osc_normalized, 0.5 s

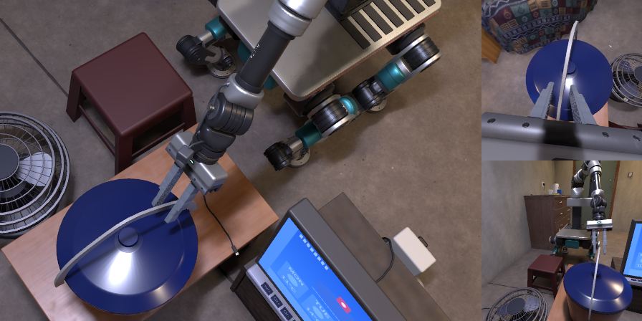R 733 243 548, 57 10 -82, 0 -99 -12, 36. Camera 1047 581 1892, -35 -23 -91, -78 61 15

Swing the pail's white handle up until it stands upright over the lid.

[-0.180, 0.014, 0.324, -0.002, -0.001, 0.003, -0.61]
